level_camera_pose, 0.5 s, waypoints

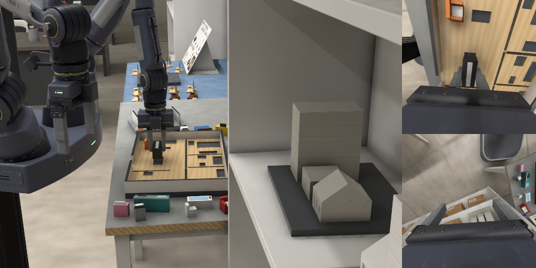R -251 371 1055, 0 100 0, 25 0 97, 110. L -152 636 1698, 0 100 0, 100 0 3, 29. Base. Camera 709, -1 33 94, 100 2 0
R437593514500600500525500597110 L462659675500600500600500503029 B500500500

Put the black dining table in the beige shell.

L462662675500600500600500503000
